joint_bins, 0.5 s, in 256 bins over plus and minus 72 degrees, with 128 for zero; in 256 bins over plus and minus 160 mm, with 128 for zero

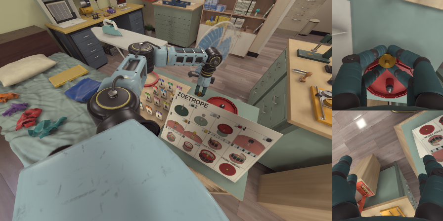R joints 127 55 -105 110 -65 98 144, 418 -215 355, 0 0 -100, 0 100 0, 112, tips 19 -66 131, 19 66 131, -19 66 131, -19 -66 131. L joints 80 62 -86 86 -94 85 61, 511 366 142, -1 0 -100, 80 60 -1, 1, tips 19 8 130, 19 -9 130, -19 -10 130, -19 7 130. Torso joints 752. Base. Head 59 54. Camera 92 63 623, 30 50 -81, 85 -52 0

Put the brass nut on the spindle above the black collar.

128 128 128 128 128 128 128 255 128 128 128 128 128 128 128 128 128 128 128 128 130 94 129 97 125 130 167 0 128 126 127 128 131 127 128 131 127 128 125 127 128 128 128 128 128 128
